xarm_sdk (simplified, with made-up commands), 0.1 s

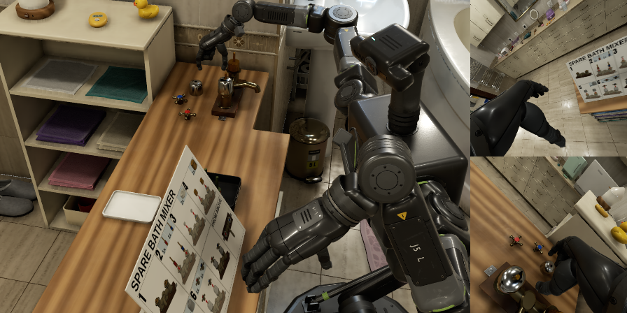R 382 -673 944, 0 1 -100, 99 -14 0, 42, tips 15 8 125, 15 85 125, 6 44 74, -10 40 66, -22 39 59. L 406 393 1215, 0 0 -100, -100 0 0, 96, tips 15 12 123, 21 -106 124, 4 -106 125, -13 -107 122, -28 -104 102. Base. Camera 579 870 1838, -14 -76 -64, -99 16 2
right.set_servo_cartesian([382.1, -673.2, 943.6, -179.9, -0.4, 82.2])
right.set_gripper_position(373)
right.move_thumb(15.3, 7.5, 124.6)
right.move_index(14.8, 85.4, 125.5)
right.move_middle(6.2, 44.0, 73.6)
right.move_ring(-10.1, 40.4, 65.7)
right.move_little(-21.7, 39.4, 59.3)
left.set_servo_cartesian([406.1, 392.7, 1214.7, -179.9, 0.0, -90.0])
left.set_gripper_position(850)
left.move_thumb(15.0, 12.0, 123.1)
left.move_index(21.1, -105.7, 124.2)
left.move_middle(4.0, -106.2, 125.3)
left.move_ring(-12.6, -106.9, 121.5)
left.move_little(-28.2, -104.4, 102.2)
base.move(0.0, 0.0, 0.0)

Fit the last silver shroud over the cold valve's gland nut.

right.set_servo_cartesian([408.0, -709.7, 913.5, -180.2, 0.1, 80.8])
right.move_thumb(14.4, 7.0, 124.6)
right.move_index(14.8, 85.6, 125.5)
right.move_middle(6.2, 44.0, 73.7)
right.move_ring(-10.2, 40.3, 65.3)
right.move_little(-21.4, 39.4, 59.0)
left.set_servo_cartesian([406.1, 392.8, 1214.8, -180.0, 0.0, -90.0])
